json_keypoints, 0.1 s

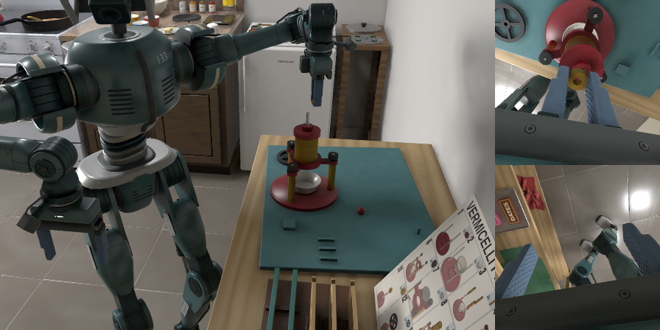R 404 -312 1013, 0 -1 -100, -72 -69 1, 96. L 368 361 1140, 0 0 -100, 82 -58 0, 21. Base. Camera 1151 -480 1608, -68 53 -50, 62 78 -1
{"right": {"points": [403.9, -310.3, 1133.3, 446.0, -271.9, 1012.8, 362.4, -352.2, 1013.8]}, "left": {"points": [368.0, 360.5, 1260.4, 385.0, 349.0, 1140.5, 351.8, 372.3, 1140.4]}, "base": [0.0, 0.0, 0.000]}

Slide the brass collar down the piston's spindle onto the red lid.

{"right": {"points": [404.1, -310.3, 1133.2, 446.2, -271.8, 1012.8, 362.6, -352.1, 1013.7]}, "left": {"points": [366.3, 340.9, 1266.2, 374.9, 334.6, 1146.3, 358.3, 346.3, 1146.2]}}
